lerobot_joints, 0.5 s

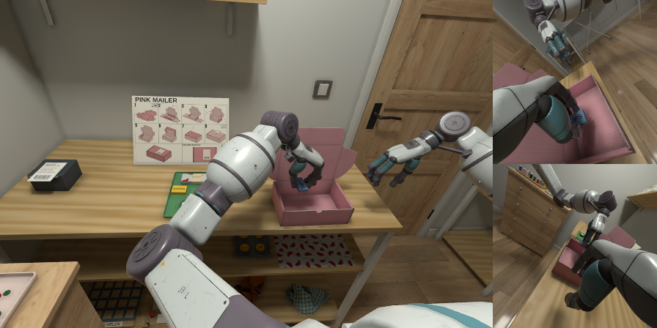R joints 73 44 -35 91 101 -86 -57, 717 -212 153, 1 17 -99, -1 99 17, 50, tips 21 23 153, 30 93 155, 6 93 155. L joints 76 34 -43 99 76 -80 -34, 735 71 131, 10 2 -100, -18 98 0, 30, tips 21 -32 153, 30 -82 155, 6 -83 154. Torso joints 470. Base. Camera 89 338 649, 82 -9 -56, -7 -100 6
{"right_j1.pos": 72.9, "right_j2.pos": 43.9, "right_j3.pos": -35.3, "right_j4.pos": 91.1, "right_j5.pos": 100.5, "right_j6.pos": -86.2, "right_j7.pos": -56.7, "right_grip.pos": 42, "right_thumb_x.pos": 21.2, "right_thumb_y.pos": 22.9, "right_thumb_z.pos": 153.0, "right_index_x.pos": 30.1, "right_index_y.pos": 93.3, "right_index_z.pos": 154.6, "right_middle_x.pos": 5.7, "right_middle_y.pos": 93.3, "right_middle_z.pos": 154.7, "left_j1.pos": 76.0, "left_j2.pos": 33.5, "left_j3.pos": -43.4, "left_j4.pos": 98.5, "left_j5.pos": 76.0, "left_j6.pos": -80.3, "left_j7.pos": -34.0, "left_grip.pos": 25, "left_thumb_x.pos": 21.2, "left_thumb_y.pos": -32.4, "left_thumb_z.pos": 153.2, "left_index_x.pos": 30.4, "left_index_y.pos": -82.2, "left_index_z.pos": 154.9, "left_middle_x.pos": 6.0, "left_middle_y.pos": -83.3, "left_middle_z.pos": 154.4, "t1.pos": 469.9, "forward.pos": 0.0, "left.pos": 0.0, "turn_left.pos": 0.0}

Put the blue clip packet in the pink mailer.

{"right_j1.pos": 72.9, "right_j2.pos": 43.9, "right_j3.pos": -35.3, "right_j4.pos": 91.2, "right_j5.pos": 100.5, "right_j6.pos": -86.1, "right_j7.pos": -56.7, "right_grip.pos": 42, "right_thumb_x.pos": 21.2, "right_thumb_y.pos": 22.2, "right_thumb_z.pos": 153.0, "right_index_x.pos": 30.1, "right_index_y.pos": 93.4, "right_index_z.pos": 154.6, "right_middle_x.pos": 5.8, "right_middle_y.pos": 93.4, "right_middle_z.pos": 154.7, "left_j1.pos": 77.7, "left_j2.pos": 24.7, "left_j3.pos": -47.9, "left_j4.pos": 90.4, "left_j5.pos": 74.0, "left_j6.pos": -78.8, "left_j7.pos": -42.1, "left_grip.pos": 13, "left_thumb_x.pos": 22.3, "left_thumb_y.pos": -44.3, "left_thumb_z.pos": 150.3, "left_index_x.pos": 30.1, "left_index_y.pos": -73.6, "left_index_z.pos": 152.8, "left_middle_x.pos": 6.0, "left_middle_y.pos": -79.6, "left_middle_z.pos": 153.4, "t1.pos": 469.7, "forward.pos": -0.1, "left.pos": 0.0, "turn_left.pos": 0.0}
